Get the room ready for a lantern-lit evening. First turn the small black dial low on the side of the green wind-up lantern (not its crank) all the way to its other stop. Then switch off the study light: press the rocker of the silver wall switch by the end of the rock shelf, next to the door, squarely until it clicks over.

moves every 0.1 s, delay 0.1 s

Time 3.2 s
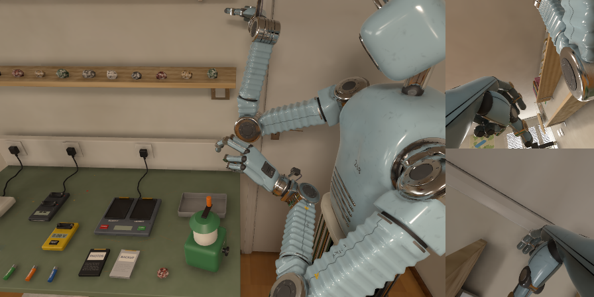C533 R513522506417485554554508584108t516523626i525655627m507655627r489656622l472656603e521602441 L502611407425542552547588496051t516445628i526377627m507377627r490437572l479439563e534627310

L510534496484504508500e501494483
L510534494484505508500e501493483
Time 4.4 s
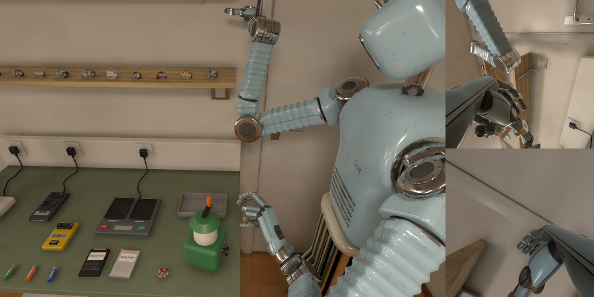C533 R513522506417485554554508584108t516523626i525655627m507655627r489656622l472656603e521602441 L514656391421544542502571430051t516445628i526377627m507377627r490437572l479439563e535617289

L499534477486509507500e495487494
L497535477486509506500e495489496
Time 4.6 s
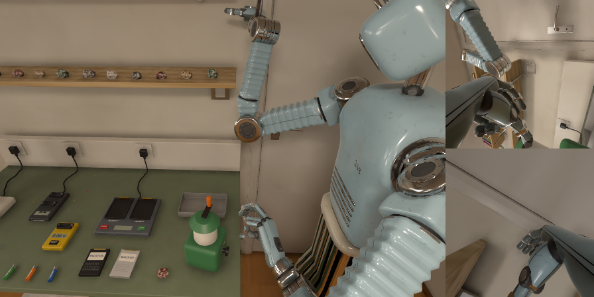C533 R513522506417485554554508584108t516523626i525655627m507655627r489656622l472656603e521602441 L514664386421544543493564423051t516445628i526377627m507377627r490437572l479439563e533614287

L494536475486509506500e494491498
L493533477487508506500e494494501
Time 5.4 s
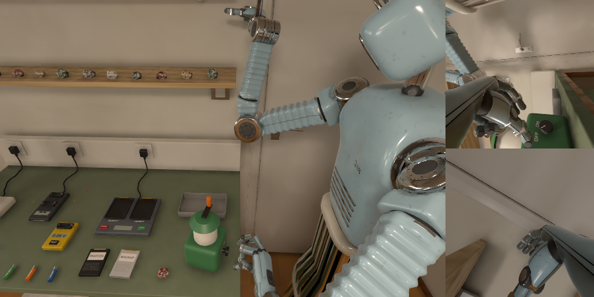C533 R513522506417485554554508584108t516523626i525655627m507655627r489656622l472656603e521602441 L511682374423545546473542413051t516445628i526377627m507377627r490437572l479439563e530610287

L499504504504500498500t500499500r500500499l501500500
L498511509510500497500t500492500i500505500m500505500r500500497l501500497
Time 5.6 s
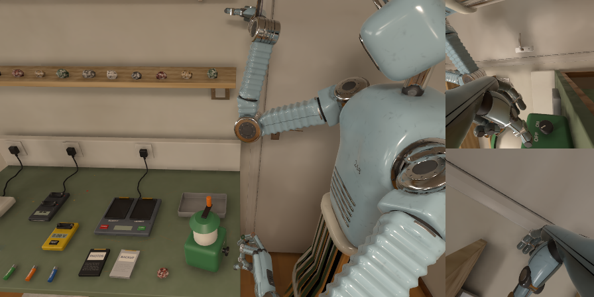C533 R513522506417485554554508584108t516523626i525655627m507655627r489656622l472656603e521602441 L511682374423545546474543414050t516445628i526378627m507377627r490437572l479439563e530610287

L497516513514500496500t500497500i500502500m500502500r500500499l501500500
L496517514515499495500t500491499i499506499m500506499r500500497l501500498
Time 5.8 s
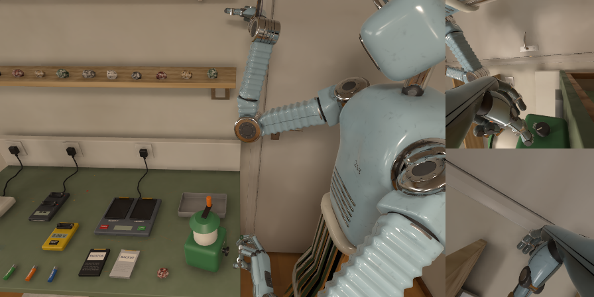C533 R513522506417485554554508584108t516523626i525655627m507655627r489656622l472656603e521602441 L510685377425543550475551418044t516441628i526380627m507380627r490437571l479439561e531614290

L494515514514499496500t500499500i500502500m500502500r500499500l501500501
L491514513512499497500t500502499i500499500m500499500r500500501l501500501
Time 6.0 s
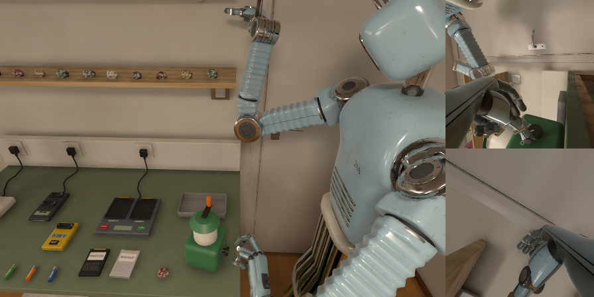C533 R513522506417485554554508584108t516523626i525655627m507655627r489656622l472656603e521602441 L509689380427540555477562425038t516437628i525383627m507383627r491437570l480439561e534623297

L490511511509499497500t500504500
L489506508505499498500t500503500r500500501
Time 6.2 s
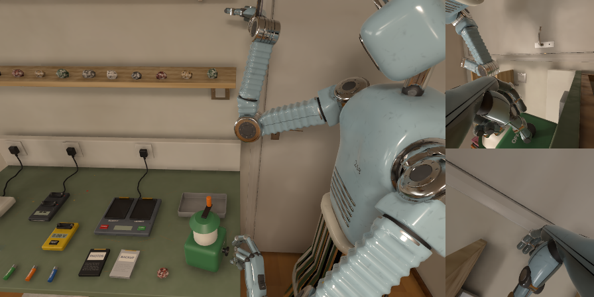C533 R513522506417485554554508584108t516523626i525655627m507655627r489656622l472656603e521602441 L507692383427536558478568430041t516440627i525382627m507382627r491437571l480439562e538630304

L490502505l500500501
L492501503
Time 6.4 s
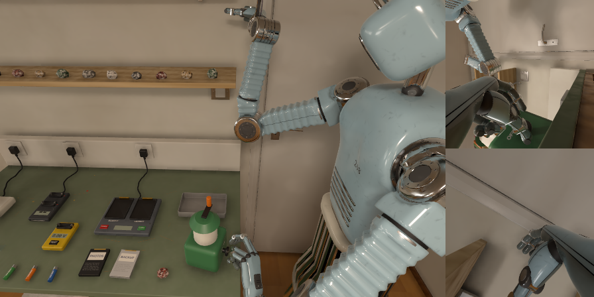C533 R513522506417485554554508584108t516523626i525655627m507655627r489656622l472656603e521602441 L505692385428535559479571433043t516441627i525381627m507380627r491437572l480439562e541633309

L494500501
hold
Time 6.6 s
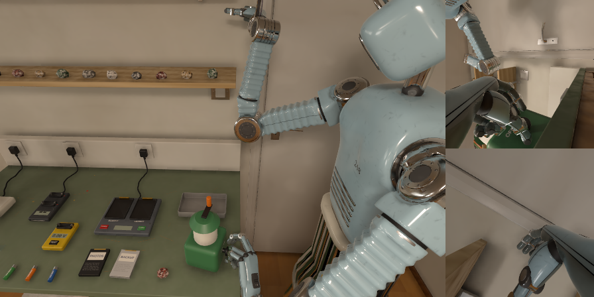C533 R513522506417485554554508584108t516523626i525655627m507655627r489656622l472656603e521602441 L503692385428536559479571432044t516441627i525381627m507380627r491437572l479439563e541633311

hold
L500500500t500499500i500501500m500501500
L499500500501500500500t500495499i500505500m500505500
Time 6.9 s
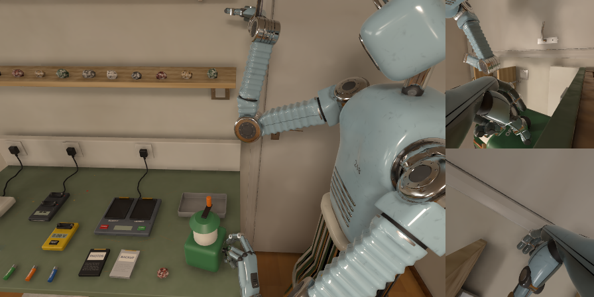C533 R513522506417485554554508584108t516523626i525655627m507655627r489656622l472656603e521602441 L503692385427536559480570432044t516441627i525381627m507380627r491437572l479439563e540633311

L499500501501501500500
Lt500495499i500505500m500505500
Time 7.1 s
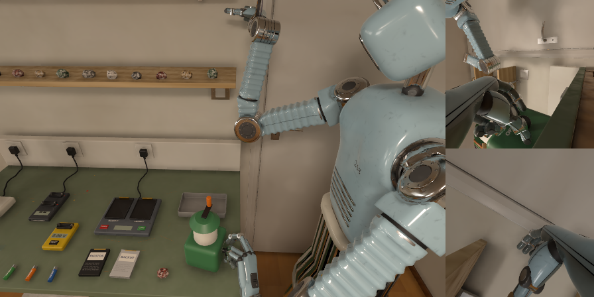C533 R513522506417485554554508584108t516523626i525655627m507655627r489656622l472656603e521602441 L503692385427535559480571432041t516440627i525382627m507382627r491437572l479439563e541634311

L499500500t500495499i500505500m500505500
L499500500t500501500i500505500m500505500
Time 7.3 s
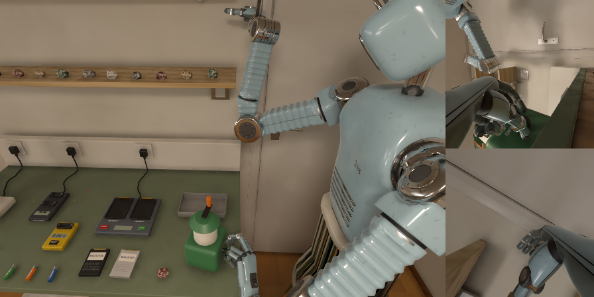C533 R513522506417485554554508584108t516523626i525655627m507655627r489656622l472656603e521602441 L502692386428535560479571433034t516436627i525386627m507385627r491437572l479439563e541634312

L499500501t500501500i500505500m500505500
Li500505500m500505500
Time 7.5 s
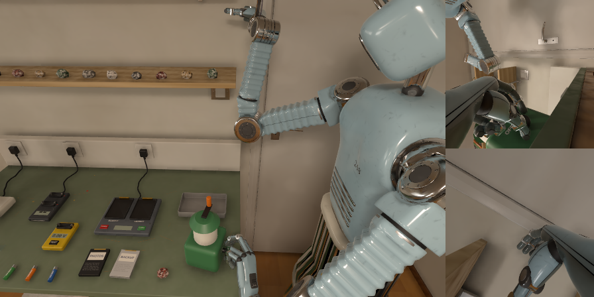C533 R513522506417485554554508584108t516523626i525655627m507655627r489656622l472656603e521602441 L502693385428535560479571433029t517434626i525389627m507389627r491437572l479439563e541634312

Lt500501500i500505500m500505500
Li500505500m500500501
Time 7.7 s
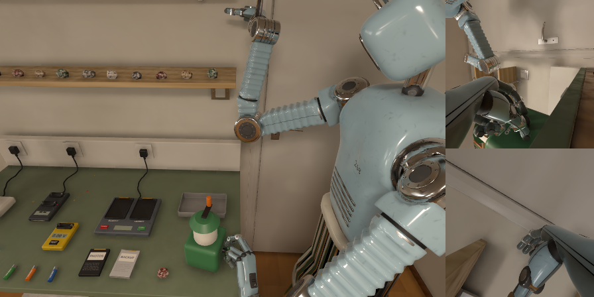C533 R513522506417485554554508584108t516523626i525655627m507655627r489656622l472656603e521602441 L502693386428535560479571433027t516435627i525392627m507391627r491437572l479439563e541634312

Li500505500m500499500
L500500500499500500500t500498500i500499500m500501499r500500499l501500500
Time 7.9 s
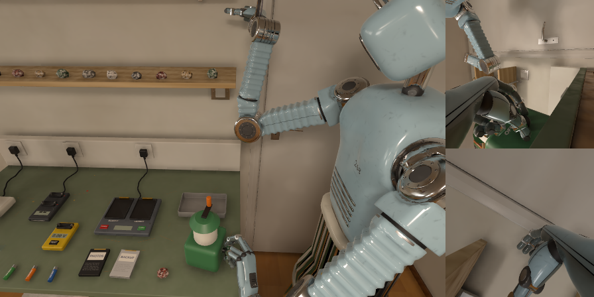C533 R513522506417485554554508584108t516523626i525655627m507655627r489656622l472656603e521602441 L502693386428535560479571433026t516436627i526395627m507392628r491437572l479439563e541634312

L500500500496500501500t500495500i500500499m500503499r500500497l501500497
L500499500492500502500t500496500r500501496
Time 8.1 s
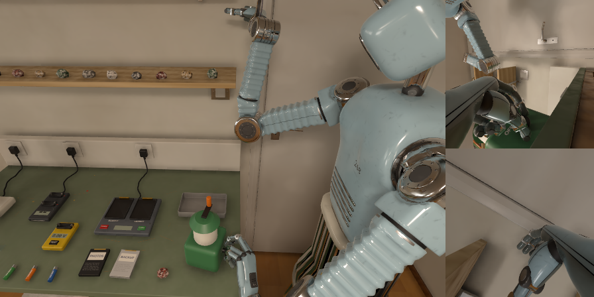C533 R513522506417485554554508584108t516523626i525655627m507655627r489656622l472656603e521602441 L502693386428536559479570432025t516436627i526395627m507392627r491437572l479439563e541634312

L500499501488500504500i499502500r500501496l501500496
L500499502484500505500t500497499r500500496l501500497
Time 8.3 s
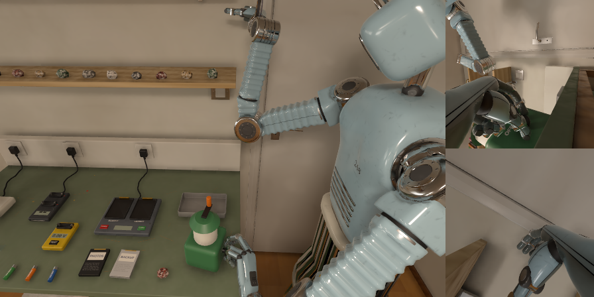C533 R513522506417485554554508584108t516523626i525655627m507655627r489656622l472656603e521602441 L502693386427539556478564427024t517435627i526394627m507393627r491438569l480439560e538631309

L500499502482501505500t500496499m500503499r499500496l501500497
L500499502482501505500t500495499i500503499r499500496l501500497
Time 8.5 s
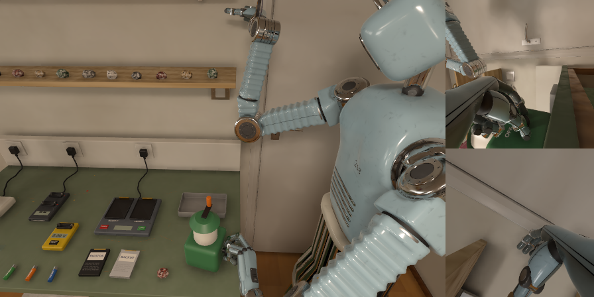C533 R513522506417485554554508584108t516523626i525655627m507655627r489656622l472656603e521602441 L502693386425542550476553419024t517435627i525395627m507393627r491438567l480439558e534626305

L501499502483501506500r499500496l500500497
L501499502483501506500r500500496l500500497
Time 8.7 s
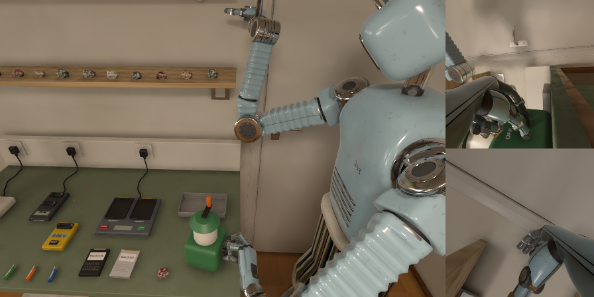C533 R513522506417485554554508584108t516523626i525655627m507655627r489656622l472656603e521602441 L502693386423546545474541413023t517434626i525395627m507393627r491439565l479439556e531620301

L501499502482501505500t499497500i500501500m500502500r500500496l500500497
L501499502482501505500r500499497l500499497e490480492
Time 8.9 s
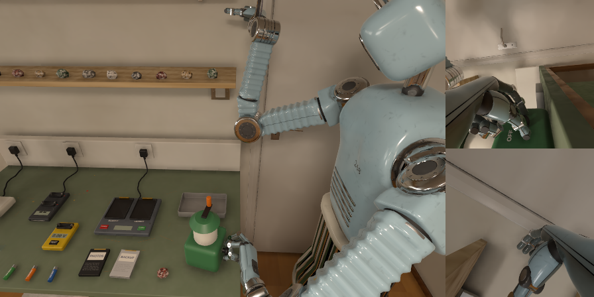C533 R513522506417485554554508584108t516523626i525655627m507655627r489656622l472656603e521602441 L502693386421548538472528408023t517434627i526395627m507393627r491439562l479439554e528616298

L501499502483501505500
L500499502483500505500r499498499
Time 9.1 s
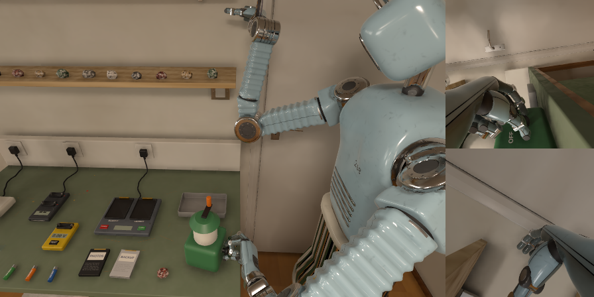C533 R513522506417485554554508584108t516523626i525655627m507655627r489656622l472656603e521602441 L502693386419549532471514405024t516434627i526395627m507393628r491438560l478438552e526612296

L500500502483500505500
L501500502483501505500e492488501
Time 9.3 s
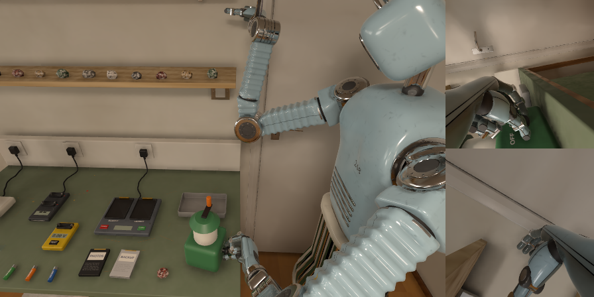C533 R513522506417485554554508584108t516523626i525655627m507655627r489656622l472656603e521602441 L502693386417550525471500404024t516434627i526395627m507393628r491438560l478438552e526609294

L501499503482501505500r500498499
L501500503482501505500
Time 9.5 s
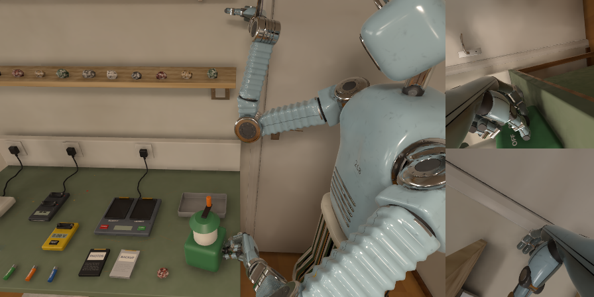C533 R513522506417485554554508584108t516523626i525655627m507655627r489656622l472656603e521602441 L502693386415550519471486405024t516434627i526395627m507393628r490437559l478438552e524607294

L501500503482501505500i499502500r500498499
L501500502482500506500t500496499m500503499r499499499l501500499
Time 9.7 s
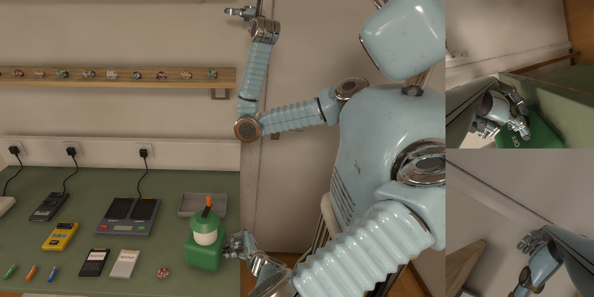C533 R513522506417485554554508584108t516523626i525655627m507655627r489656622l472656603e521602441 L502693386413548512471473408024t516434627i526395627m507393628r491436559l478438552e521603297

L501501502482500506500i499503500e478478540
L501501502482500505500t500495500
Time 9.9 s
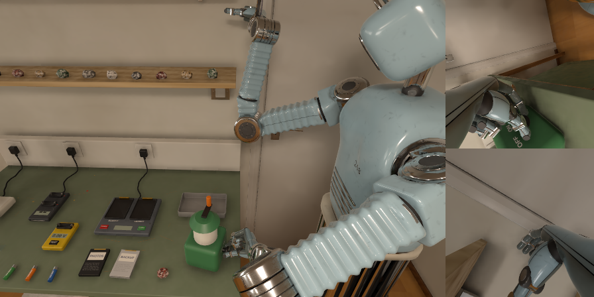C533 R513522506417485554554508584108t516523626i525655627m507655627r489656622l472656603e521602441 L502693387411546506473459413024t516434627i525395627m507393628r490435558l478438551e516599304

L501501501482500505500t500495500
L500501501482500505500e492491532
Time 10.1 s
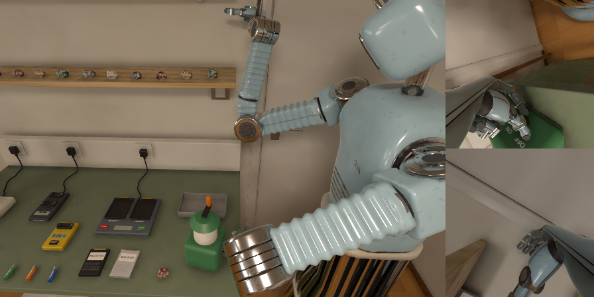C533 R513522506417485554554508584108t516523626i525655627m507655627r489656622l472656603e521602441 L502693387410543500475447419023t516434627i525395627m507393628r490435558l478438551e512595313

L501501501485500504500
L501501500490500503500
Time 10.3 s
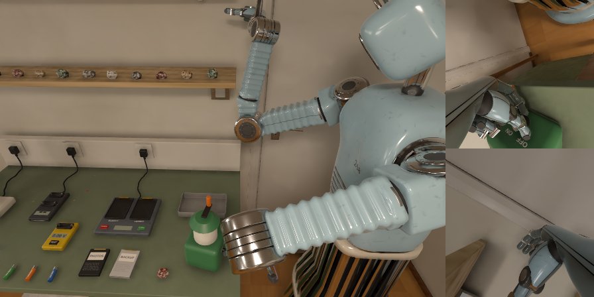C533 R513522506417485554554508584108t516523626i525655627m507655627r489656622l472656603e521602441 L502693387408539495477436427023t517434627i525395627m507393628r490435558l478438551e510592320

L500501500495500502500
L500500500
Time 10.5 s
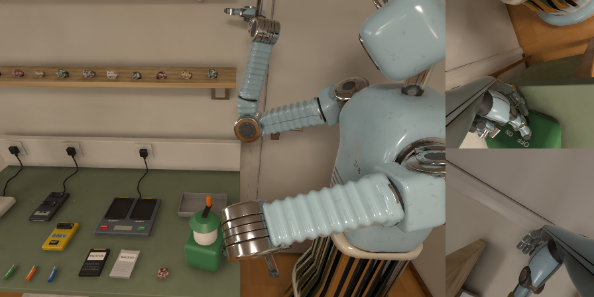C533 R513522506417485554554508584108t516523626i525655627m507655627r489656622l472656603e521602441 L502693387407537493478431431023t517434627i525395627m507393628r490435558l478438551e510591325

hold
hold
R500511492500502498500 L501500500t499497499i500502499m500502499
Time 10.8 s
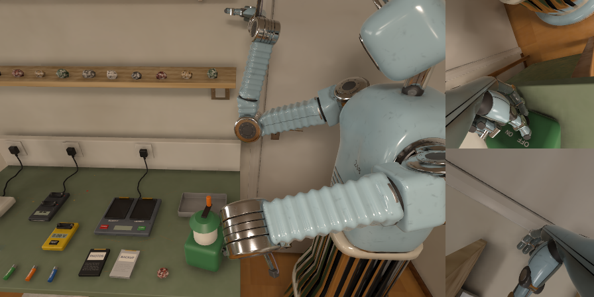C533 R513522506417485554554508584108t516523626i525655627m507655627r489656622l472656603e521602441 L502693387407536493478431431023t517434627i525395627m507393628r490435558l478438551e510591326

R499523483500504496500 L502500500t500499500i500501500m500501500
R497532476500506495500 Lt500501499i500499500m500499500l500500501
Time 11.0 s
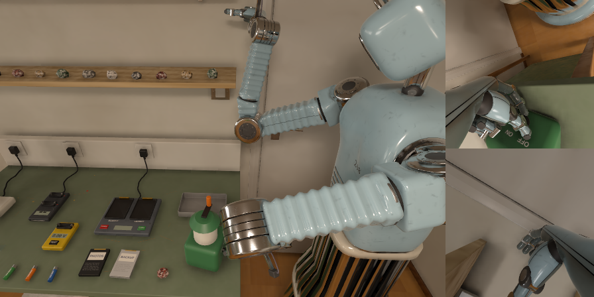C533 R513524505418486555555507583108t516523626i525655627m507655627r489656622l472656603e522603440 L502693387407536493478431431023t517434627i525395627m507393628r490435558l478438551e510591326

R497537472500507494500e521537491 L503500499t500503500i500496500m500497500l500500501
R498540471500508493500e526537499 L505500498t500505500i500494500m500495500l501500500
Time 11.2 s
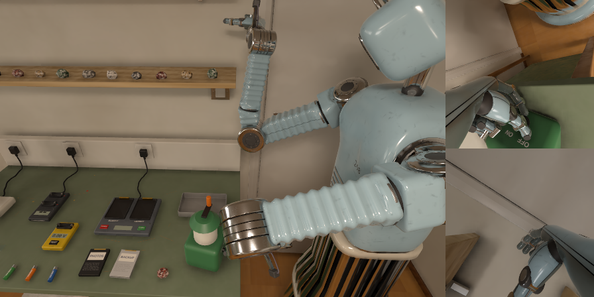C533 R512531500420489559559505581108t516523626i525655627m507655627r489656622l472656603e524610436 L502693387407536493478431431025t517435627i525395627m507392628r490435558l478438551e510592326

R499541473500508493500e526533503 L507499498t499515501i500482500m500484499r501503504l502502504
R498542473500507492500e526530502 L510497497501500500500t499523500i500473500m500473499r501503506l501500504
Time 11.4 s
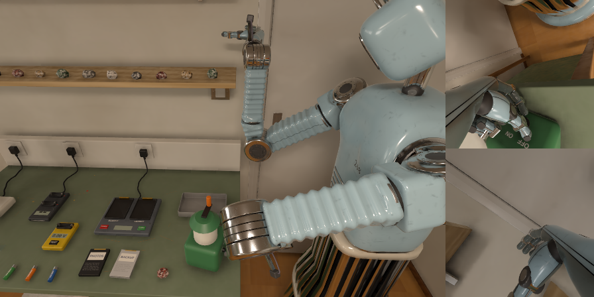C533 R512540494423493564564501577108t516523626i525655627m507655627r489656622l472656603e530618435 L503693386407537493478431431030t517437627i525391627m507389628r490435558l478438552e510592325

R498542472500507492500e525527495 L512495496503500499500t499520500i500476500m500476499r500501509l501501507
R499542473499507492500e525525487 L514489494507500498500m500487499r500500506l501500504
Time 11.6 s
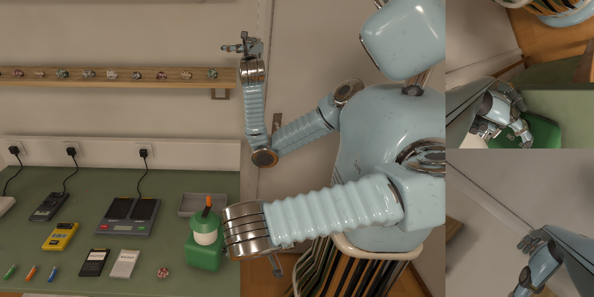C533 R512549488427497568568498573108t516523626i525655627m507655627r489656622l472656603e536625436 L506693386407537493478431431057t516449628i525376628m507375628r491438562l479439555e510592325

R500543475499507491500e526524485 L516481492512500497500
R500545478500508490500e527523486 L515477493515500496500t500501500r500500503l501500502
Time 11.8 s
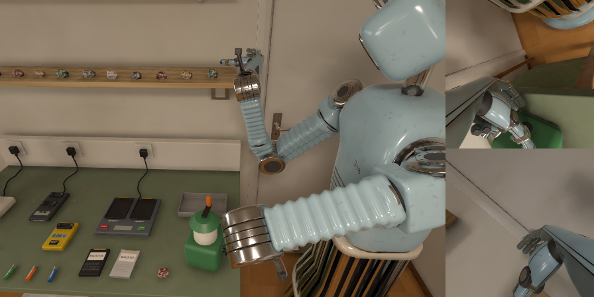C533 R512559482431501572572494569108t516523626i525655627m507655627r489656622l472656603e541631433 L509691385408539495477435427079t516459627i525363628m507362627r491438567l479439559e510592321

R499546482500509490500e527520489 L512475493516500495500
R498547490500509490500e527518487 L509474494517500495500r500500503l501500502
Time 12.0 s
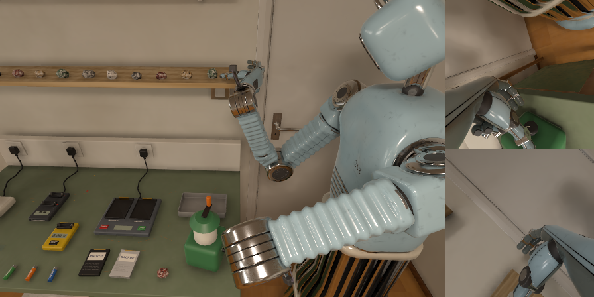C533 R512569477436506576575488565108t516523626i525655627m507655627r489656622l472656603e547636430 L512686383409542499475444421081t516460627i525363628m507362627r491438568l479439559e511592312

R497548498501510489500e526516489 L508474495517500496500r500499502l501500502
R493548506501510487500e520511498 L508475495517500496500
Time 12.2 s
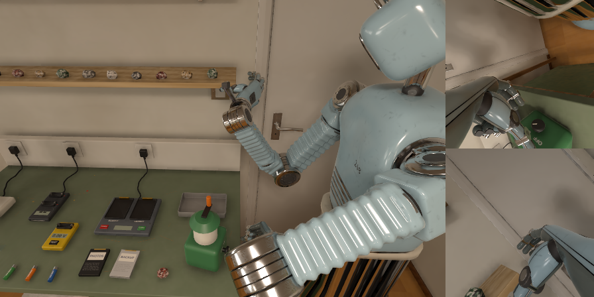C533 R512579475442510581579482559108t516523626i525655627m507655627r489656622l472656603e553640428 L514681382411546505473456414081t516460627i525363628m507362627r491438570l479439561e513590303

R487546513501510487500 L507478495515500496500
R480541518502509486500 L503487497509500498500
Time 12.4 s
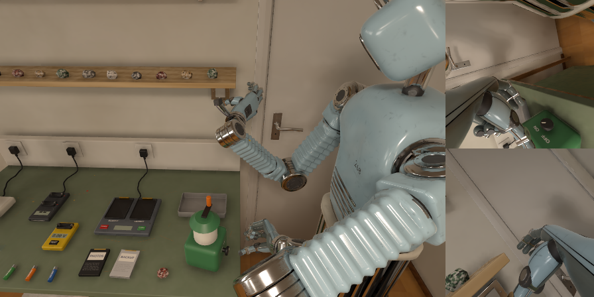C533 R511590476450514585581474552108t516523626i525655627m507655627r489656622l472656603e558643427 L516675381413548510472468410081t516460627i525363628m507362627r491437571l480439562e517590294

R474536520503508485500 L500496499
R468530523503508485500
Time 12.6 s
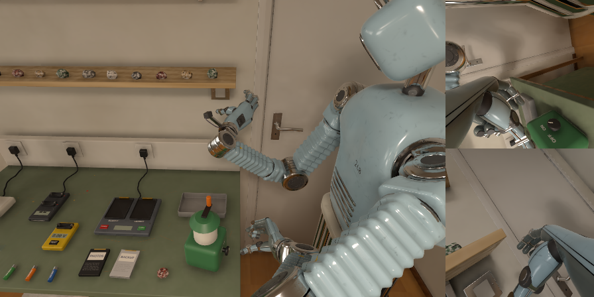C533 R507599480458517589582464545108t516523626i525655627m507655627r489656622l472656603e559643429 L517672380414549514471475407081t516460627i525363628m507362627r491437571l480439562e520589289

R465526525502507485500 L500500501
R463521525502506485500
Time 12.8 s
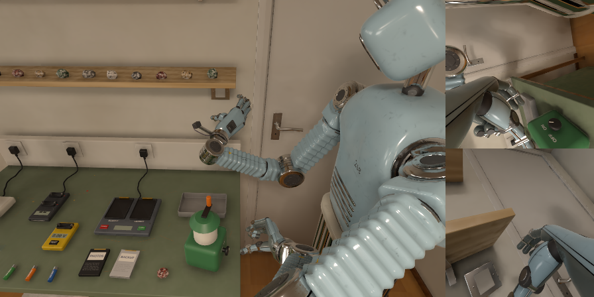C533 R501606485467518592580454538108t516523626i525655627m507655627r489656622l472656603e555641431 L517672380414549514471476407081t516460627i525363628m507362627r491437571l480439562e520590288

R463517524502505485500
R469512521501504487500
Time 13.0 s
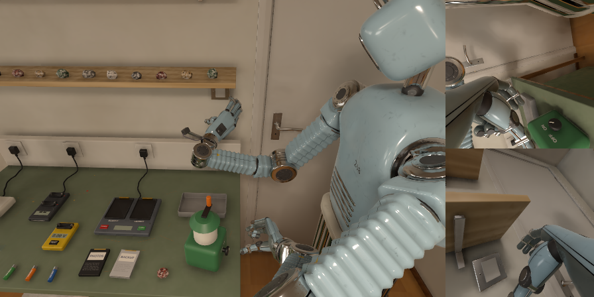C533 R493611491474519595576444532108t516523626i525655627m507655627r489656622l472656603e549636434 L517672381414549514471476407081t516460627i525363628m507362627r491437571l480439562e520590289

R477508517501503490500
R488503509500501494500
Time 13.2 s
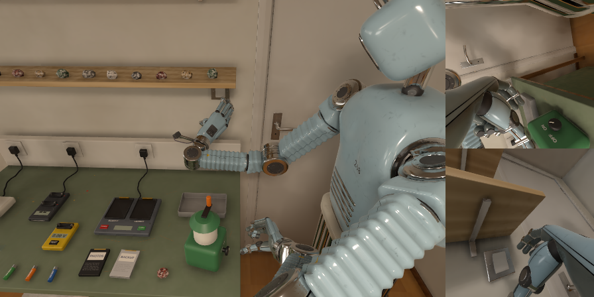C533 R486615496480520596571436528108t516523626i525655627m507655627r489656622l472656603e542631436 L517672381414549514471476407081t516460627i525363628m507362627r491437571l480439562e520590289

R496500503
hold
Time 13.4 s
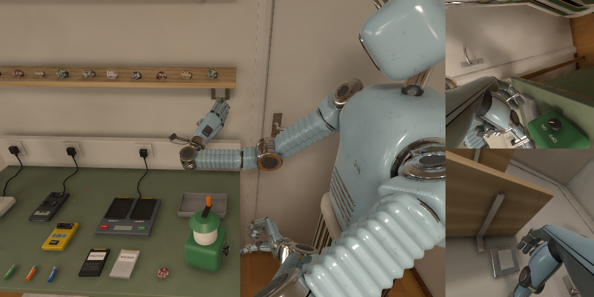C533 R484616499483519597569432526108t516523626i525655627m507655627r489656622l472656603e538627437 L517672381414548514471476407081t516460627i525363628m507362627r491437571l480439562e520590289

hold
hold
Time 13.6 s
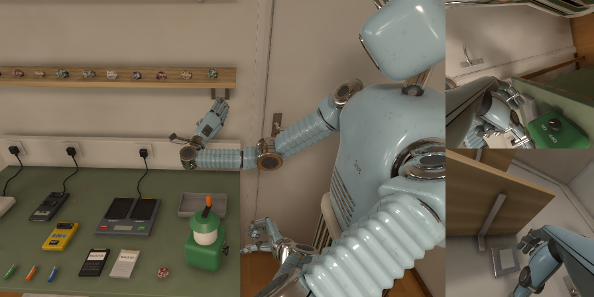C533 R484616499483520596568432527108t516523626i525655627m507655627r489656622l472656603e539628437 L517672381414548514471476407081t516460627i525363628m507362627r491437571l480439562e520590289

Rt518512503i501509496m500504500r500501500
Rt548539495i501520490m500521497r499510497l499502498
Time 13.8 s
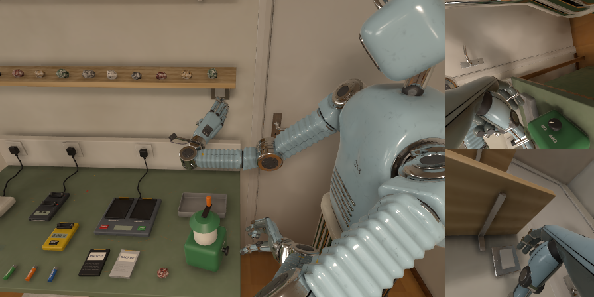C533 R483616499482521596568432527108t516523626i525655627m507655627r489656622l472656603e539628437 L517672381414548514471476407081t516460627i525363628m507362627r491437571l480439562e520590289

Rt561569473i503534478m499543486r497528489l494507493
Rt539586447i503538465m498549473r494537480l489513485
